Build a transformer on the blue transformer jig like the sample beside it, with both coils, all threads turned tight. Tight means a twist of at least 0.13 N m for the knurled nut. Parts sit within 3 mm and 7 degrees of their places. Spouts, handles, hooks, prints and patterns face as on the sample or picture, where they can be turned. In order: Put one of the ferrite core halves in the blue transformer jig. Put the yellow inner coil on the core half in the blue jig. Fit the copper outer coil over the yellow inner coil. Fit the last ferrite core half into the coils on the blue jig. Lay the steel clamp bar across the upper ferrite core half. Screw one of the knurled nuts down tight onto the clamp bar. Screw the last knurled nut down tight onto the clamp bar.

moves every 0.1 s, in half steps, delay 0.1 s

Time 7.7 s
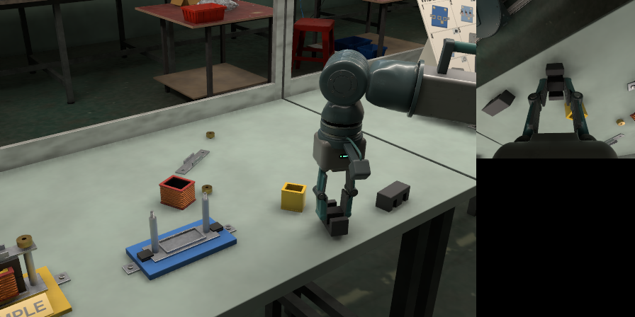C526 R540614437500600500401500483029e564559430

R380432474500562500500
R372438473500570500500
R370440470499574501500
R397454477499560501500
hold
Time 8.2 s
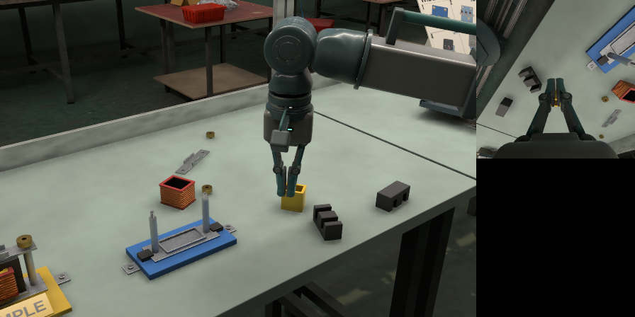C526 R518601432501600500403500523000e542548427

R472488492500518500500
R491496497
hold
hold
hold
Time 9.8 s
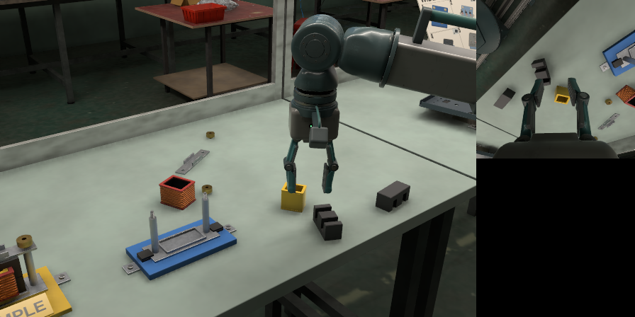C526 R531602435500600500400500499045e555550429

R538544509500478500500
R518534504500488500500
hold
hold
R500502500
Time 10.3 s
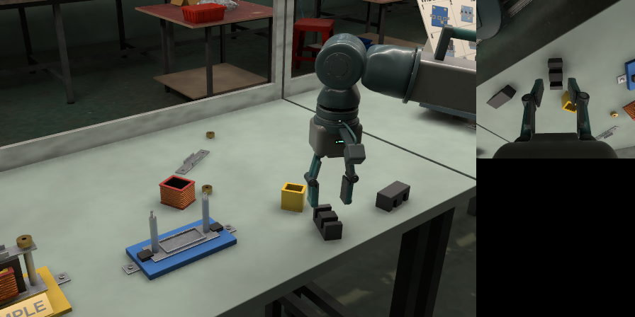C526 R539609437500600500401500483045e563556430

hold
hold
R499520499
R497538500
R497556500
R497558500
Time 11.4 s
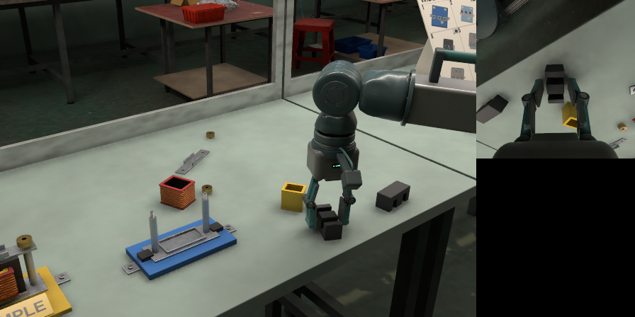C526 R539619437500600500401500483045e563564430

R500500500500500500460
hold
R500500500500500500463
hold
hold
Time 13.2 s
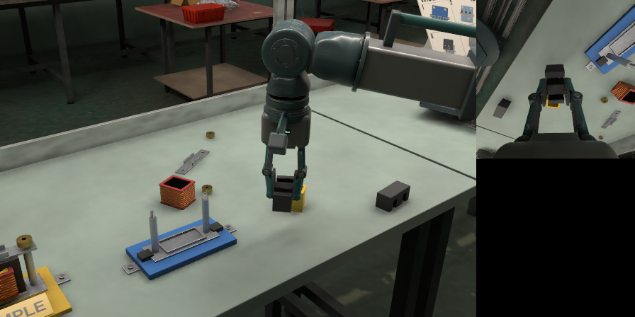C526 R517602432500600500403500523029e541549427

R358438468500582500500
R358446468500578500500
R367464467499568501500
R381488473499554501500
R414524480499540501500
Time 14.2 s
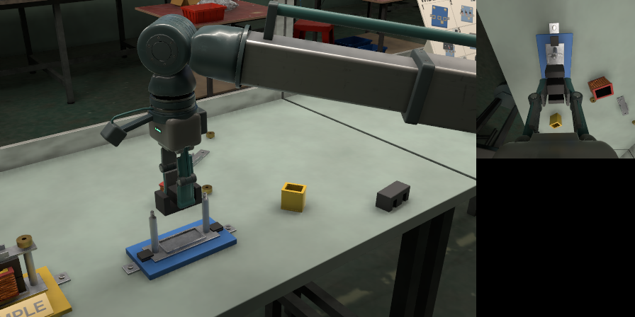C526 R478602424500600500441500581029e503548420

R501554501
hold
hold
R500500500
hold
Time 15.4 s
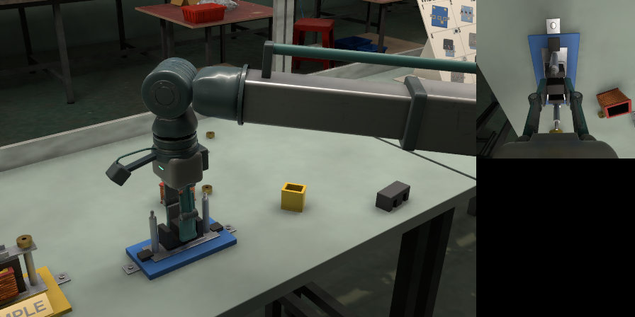C526 R478615424500600500442500581029e503559420

R500510500
R500508500
R501508499
hold
R500498500
hold
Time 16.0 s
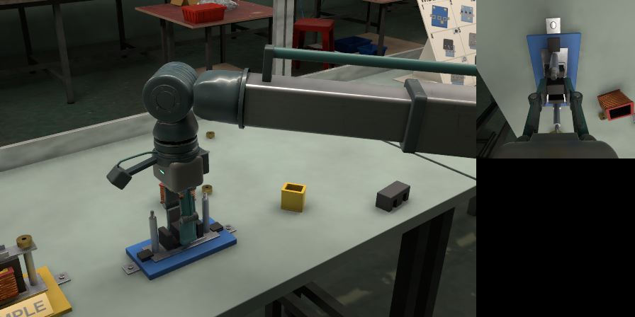C526 R478616424500600500442500581029e503561420

hold
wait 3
R500500500500500500511
hold
hold
hold
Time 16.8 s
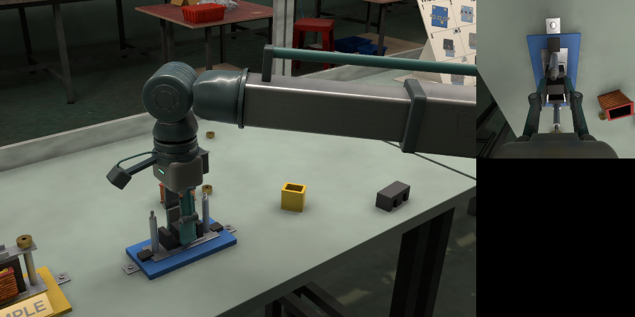C526 R478616424500600500442500581032e503561420

hold
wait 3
R500484500
R500464500
R500432500
R503410500500500500517
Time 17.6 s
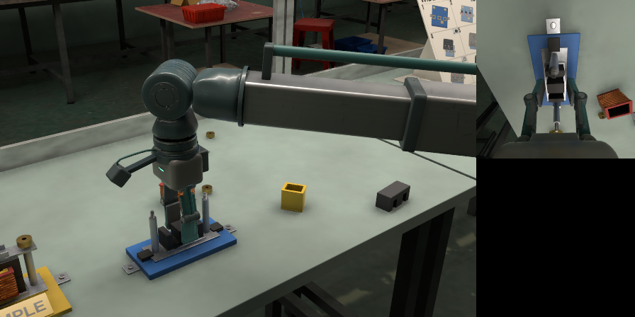C526 R478614424500600500442500581040e503559420

R513404507500496500500
R528414519500490500500
R557436539500480500500
R584458557500470500500
R605478570500462500500
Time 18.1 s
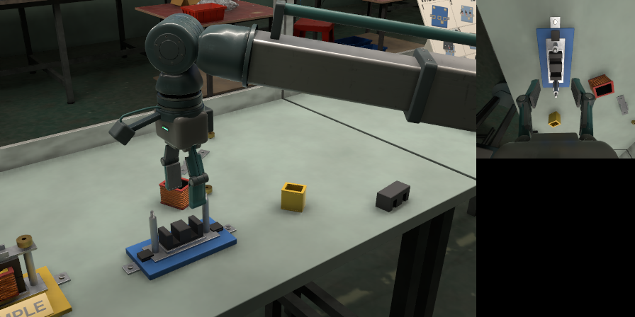C526 R482598426500600500438500579057e506545422

R618496577500456500500
R621510579500452500500
R622518581500450500500
R621524579500452500500
R618530579501454499500
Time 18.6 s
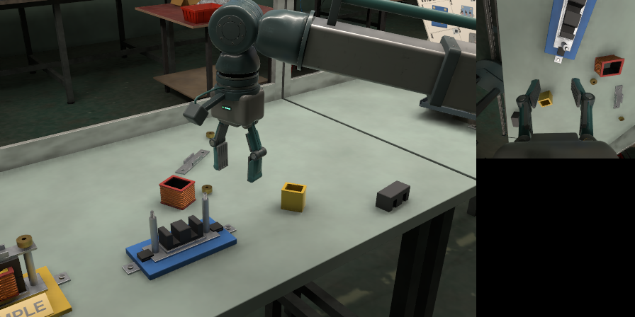C526 R503597440500600500419500558057e527544434

R611538575501460499500
R598544565501466499500
R571548547500476500500
R544544529
R521532513
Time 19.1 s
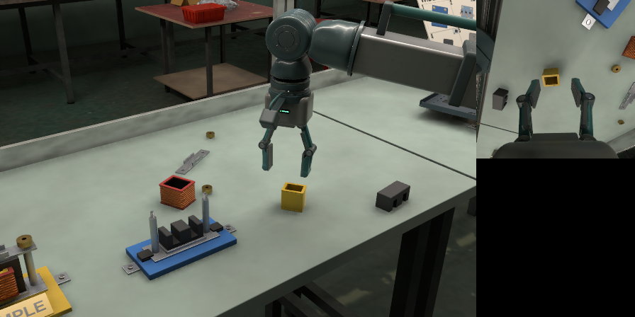C526 R523604454500600500407500536057e547551445

R509518506501498499500
hold
hold
hold
R501520501
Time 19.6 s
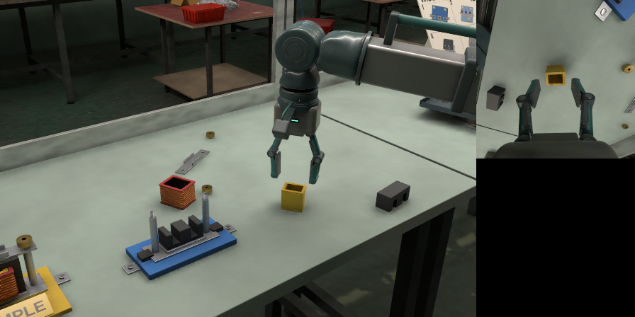C526 R526608455500600500406500533057e549554446

R500538503
R500554503
R499556501
R500542500
hold
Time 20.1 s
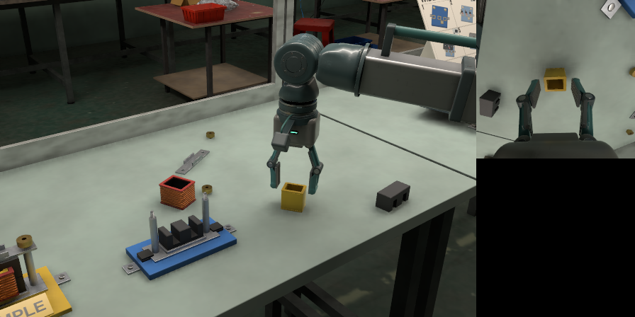C526 R526614456500600500406500533057e549560447

hold
R500504500500500500478
R500502500
hold
hold
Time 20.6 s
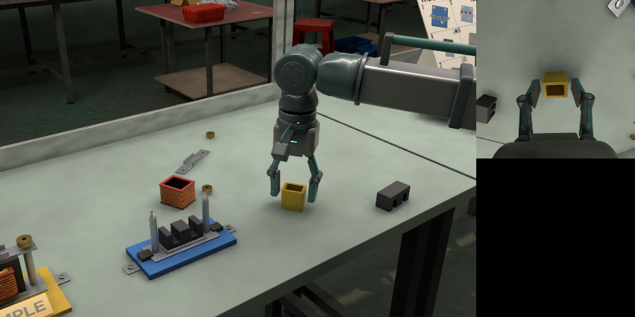C526 R526617456500600500406500533053e549562447

hold
hold
hold
R500500500500500500494
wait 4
R499482499
R496462496500502500500
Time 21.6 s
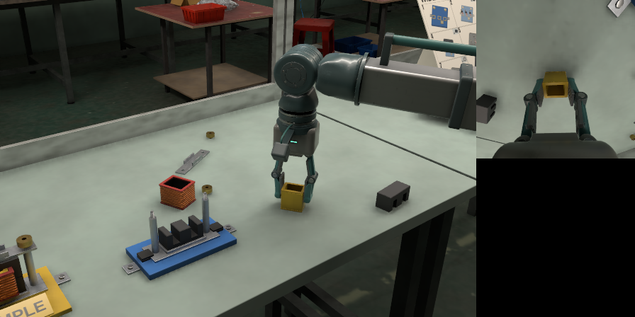C526 R526617456500600500406500533040e549562447

R479436485500510500500
R456418471500518500500
R429412453500528500500
R407416440500534500500
R395426430500540500500
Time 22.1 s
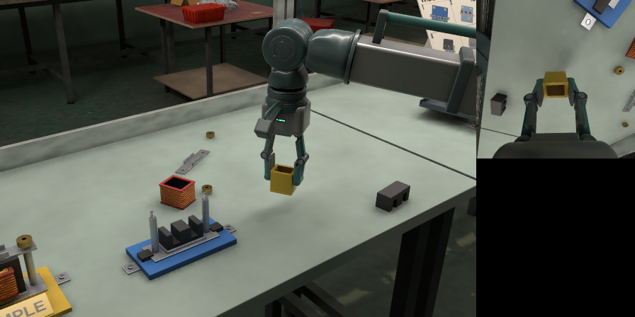C526 R519605451500600500409500542040e544553444

R386436425499544501500
R383444422499546501500
R380450419499546501500
R380458419500544500500
R380470419500542500500
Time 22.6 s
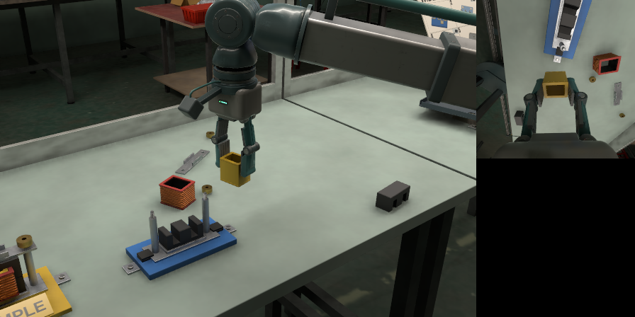C526 R497593437500600500425500566040e524542433

R392490425500536500500
R407514437499528501500
R437544458499518501500
R463568475499512501500
R484576487
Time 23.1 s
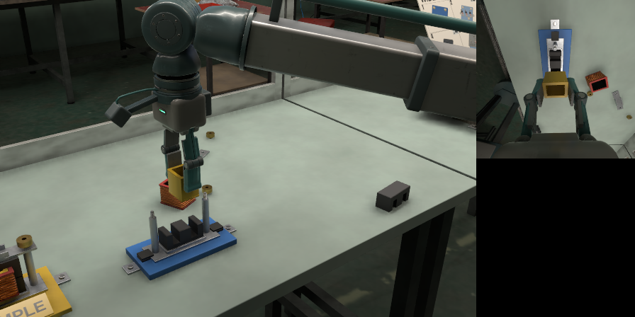C526 R479594424500600500440500580040e504540421

R494570494
R499548499
hold
hold
hold
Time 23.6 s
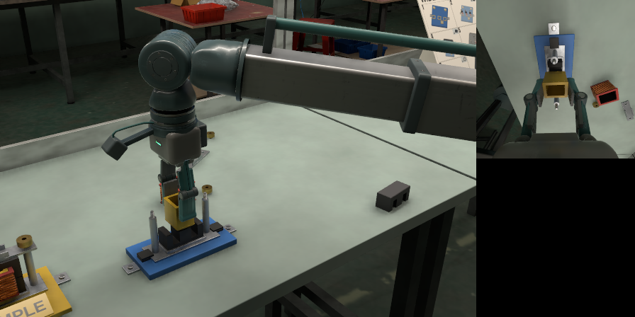C526 R478605423500600500442500581040e503550420

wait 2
R501502501
R501506501
R501510501
R501512501
R501514501
R501514501
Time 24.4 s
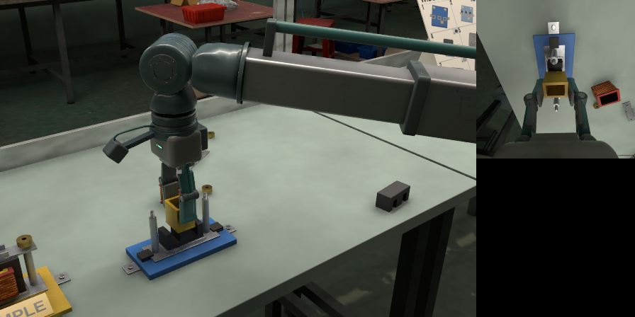C526 R478606424500600500442500581040e503552420

R500516500
R500516500
R500516500
R500514500
R500514500
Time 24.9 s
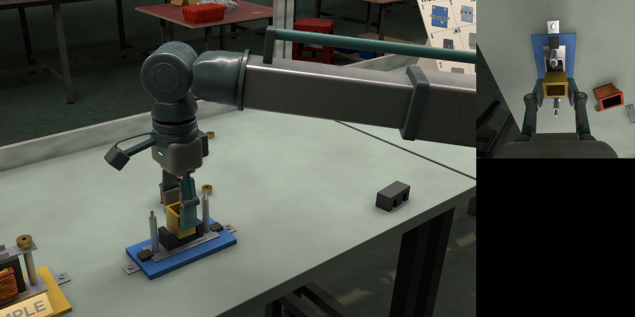C526 R478609424500600500442500581040e503554420

R500514500
R500514500
R500512500
hold
R500500500
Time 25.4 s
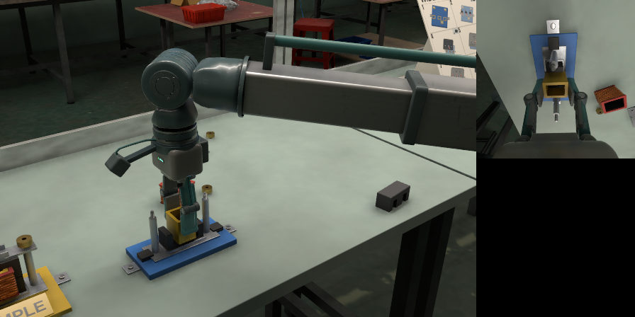C526 R478611424500600500442500581040e503556420

hold
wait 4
R500500500500500500512
hold
hold
hold
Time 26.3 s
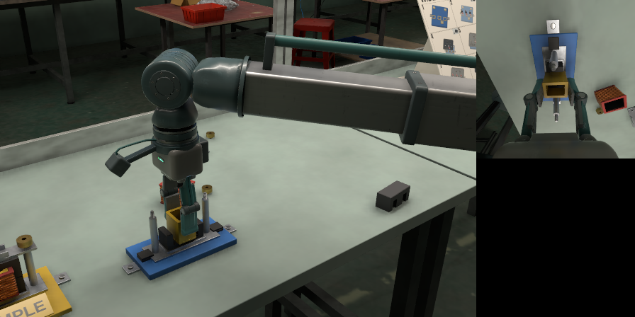C526 R478611424500600500442500581043e503556420

hold
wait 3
R500484500
R500466500
R500438503500498500500
R499422510500494500517
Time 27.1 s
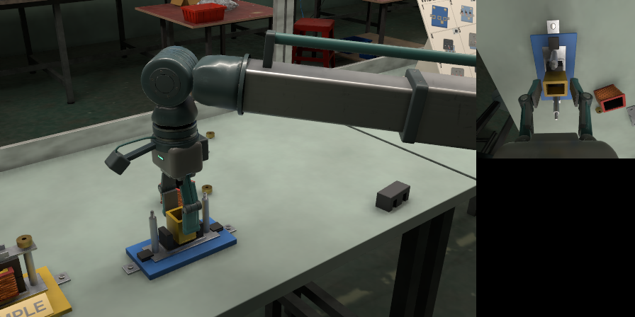C526 R478609424500600500442500581052e503555420

R495424531500488500500
R491436555500482500500
R487466588500472500500
R483490612500464500500
R482514630500458500500
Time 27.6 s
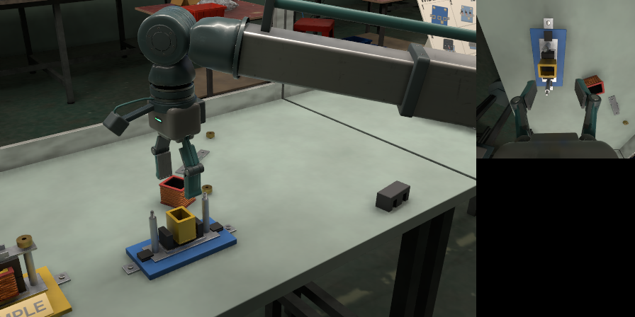C526 R477597430500600500435500576069e502544426

R480530635500456500500
R482544627500460500500
R484552610501466499500
R488554581501476499500
R493552550501484499500
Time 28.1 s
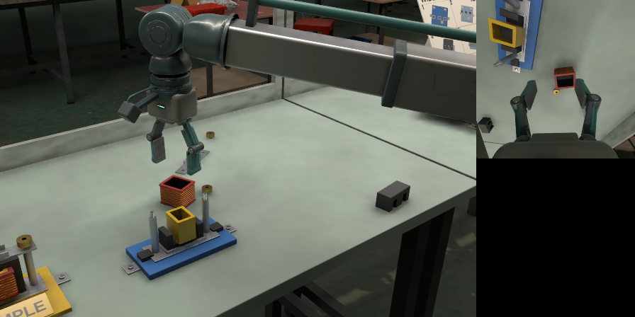C526 R474602455500600499417500556069e497548448

R497536523
hold
hold
hold
hold
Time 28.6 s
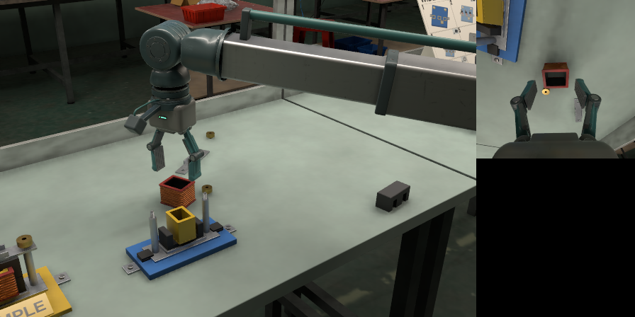C526 R473609461501600500414501550069e496554453

R500518500
R500536500
R500552500
R500554500
R500540500
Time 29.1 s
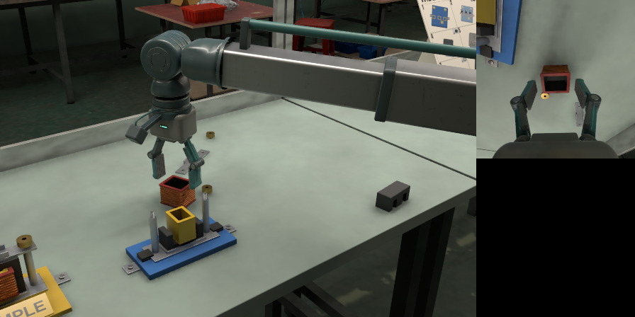C526 R473614461501600500414501550069e496558453

hold
hold
R500502500500500500478
hold
hold
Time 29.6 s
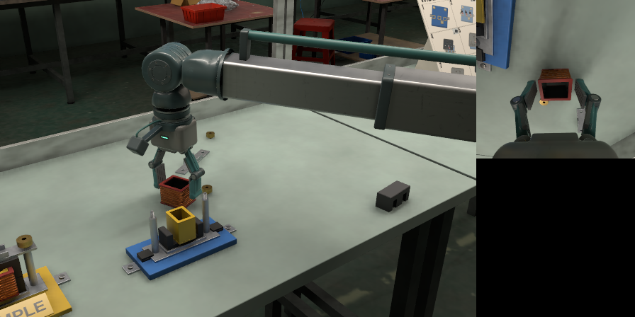C526 R473618461501600500414501550066e496562453

hold
hold
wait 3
R500482500500502503500
R500462494500504503500
R503434475500510500500
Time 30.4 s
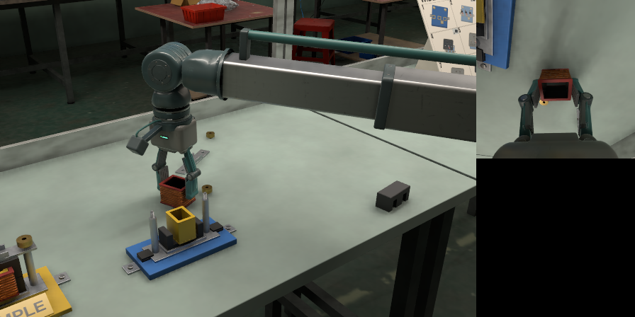C526 R473617461500600500414500551052e496562453

R508414449500518500500
R510406421500528500500
R516404401500534500500
R517412385500540500500
R519420378500540500500
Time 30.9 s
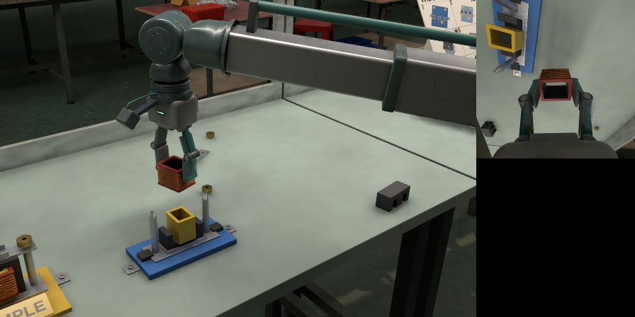C526 R474601449500600500422500563052e498549445

R518438375500538500500
R517458382500534500500
R515494405499526499500
R509524431499520499500
R507546462
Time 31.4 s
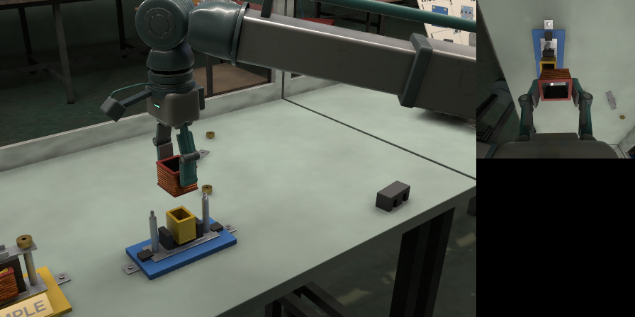C526 R478592427500600500439500579052e502539424

R503552480
R501542493
hold
hold
hold
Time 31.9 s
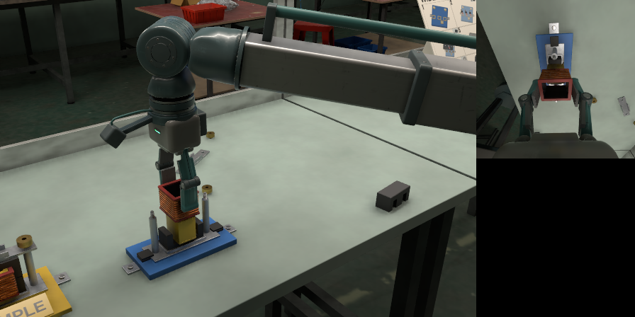C526 R478600424500600500442500581052e502546420

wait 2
R499502501
R499506501
R500510500
R501514501
R501514501
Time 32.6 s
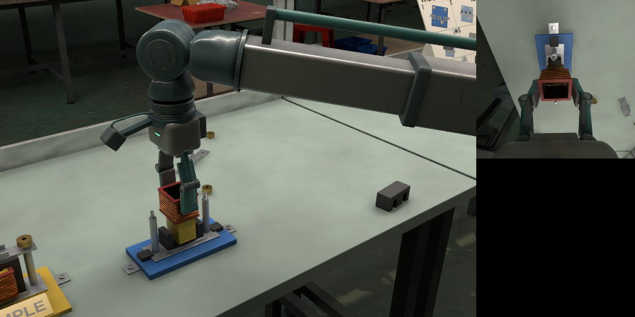C526 R478601424500600500442500581052e502547420

R500514500
R500514500
R500514500
R500514500
R500514500
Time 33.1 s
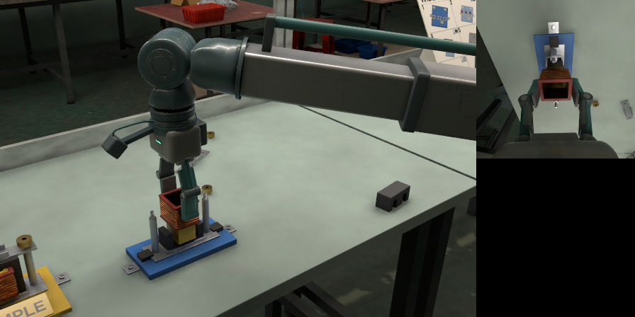C526 R478604424500600500442500581052e502550420

R500514500
R500514500
R500514500
R500514500
R500514500
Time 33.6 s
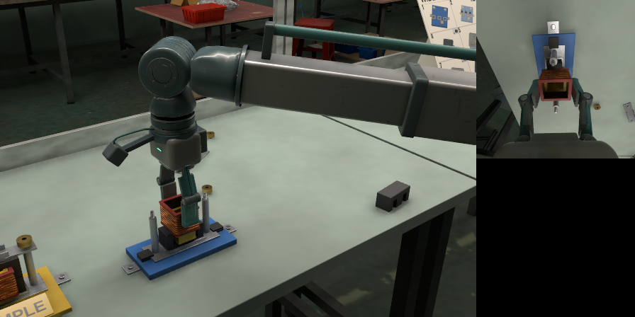C526 R478607424500600500442500581052e502553420

R500514500
R500516500
R500516500
R500514500
R500514500
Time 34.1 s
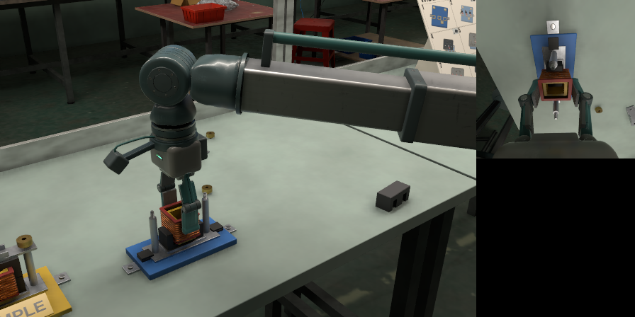C526 R478610424500600500442500581052e502555420

R500512500
R500512500
hold
R500500500
hold
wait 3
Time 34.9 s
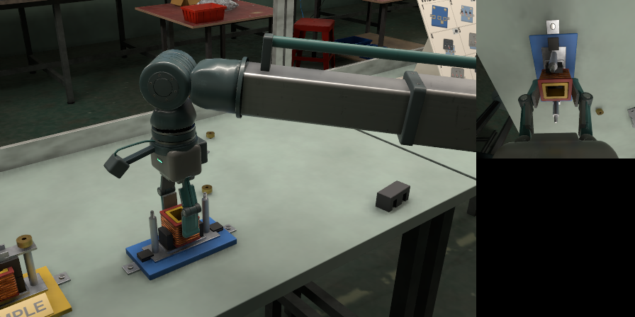C526 R478612424500600500442500581052e502557420

hold
R500500500500500500511
hold
hold
hold
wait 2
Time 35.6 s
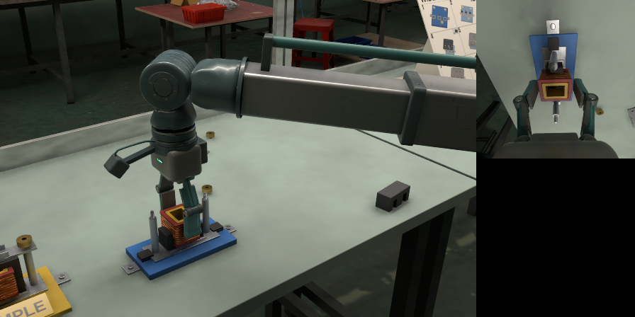C526 R478612424500600500442500581063e502557420

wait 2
R500482500
R501462499
R503434500
R509416503500500500482
R530414512500498500500
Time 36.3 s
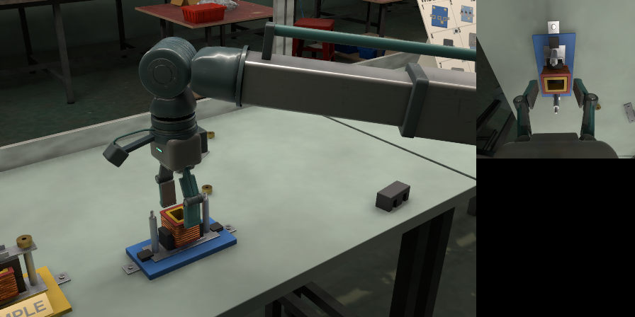C526 R478606424500600500442500581063e502553420

R557424522
R592448534500496500500
R618470543
R635490548500496500500
R642502552500496500500
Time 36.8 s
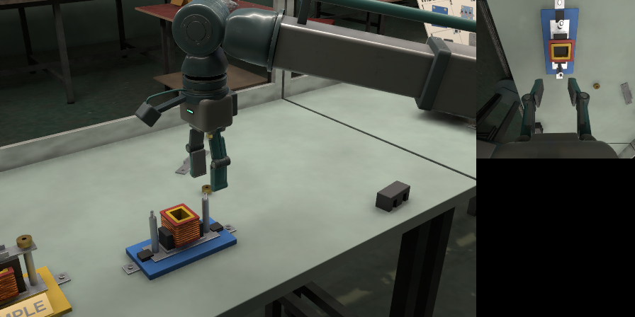C526 R492594429500600500440500580045e514541424

R645510552500494500500
R645516552500494500500
R645520552500494500500
R645520552501494499500
R645520552501494499500
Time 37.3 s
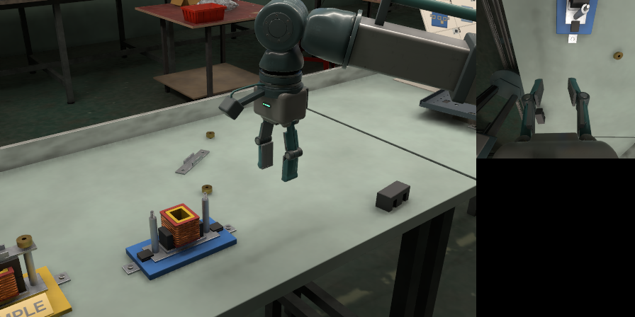C526 R520596439500600500438500578045e541543432

R643520554501494499500
R643520554500494500500
R643520554500494500500
R645522552
R643526551501496499500
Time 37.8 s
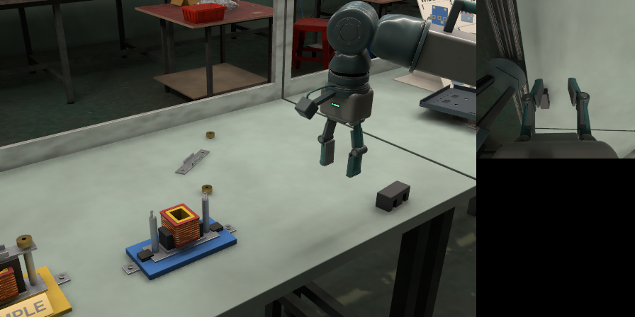C526 R547600450499600500434500575045e568547440

R633534547501496499500
R618540543
R587544532
R554544519
R527532510
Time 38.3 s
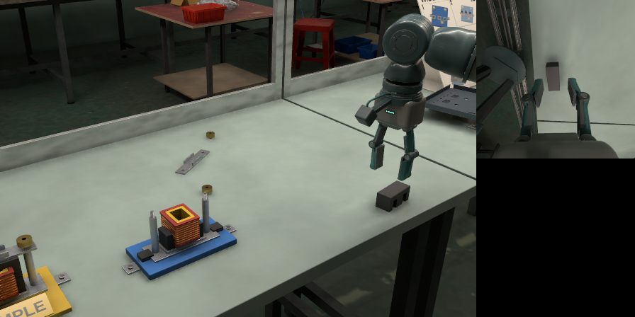C526 R570607458500600500433500574045e591553446

R510520504
hold
hold
hold
hold
R500512500500498500500
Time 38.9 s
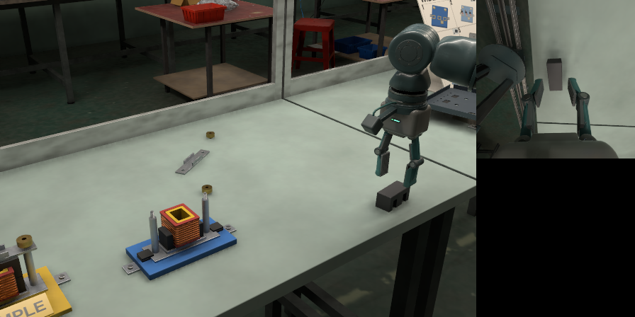C526 R572610459500600500433500574045e594557446

R500526500
R500538500
R500540500500498500500
R500530500
R500518500
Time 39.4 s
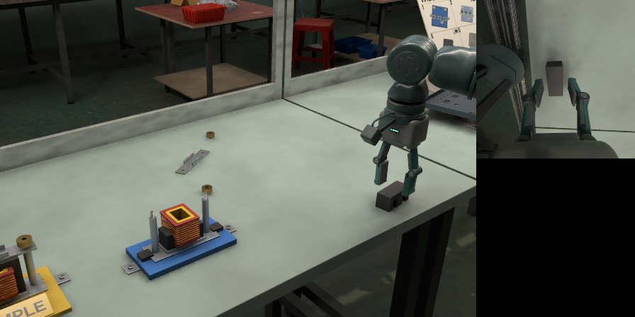C526 R572615459500600500432500573045e594560446

hold
R500504500500500500460
R500500500500500500460
R500500500500500500460
R500500500500500500460
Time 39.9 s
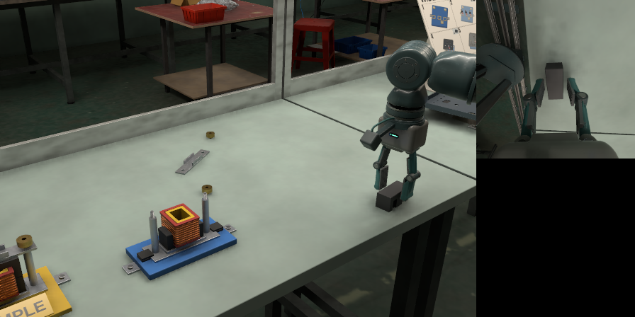C526 R572617459500600500432500573037e594562446

R500500500500500500469
hold
hold
hold
R499484499
R493470496
